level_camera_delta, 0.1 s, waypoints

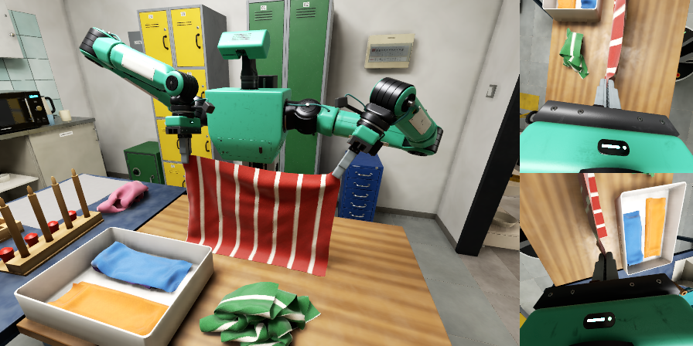R -218 234 686, 1 97 -23, -28 -22 -94, 2. L 193 230 565, -50 86 -6, 30 24 92, 2. Base. Camera 516, 0 38 93, 100 0 0

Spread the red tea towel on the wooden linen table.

R503511512500500500498 L504511512499500500503 B500500500
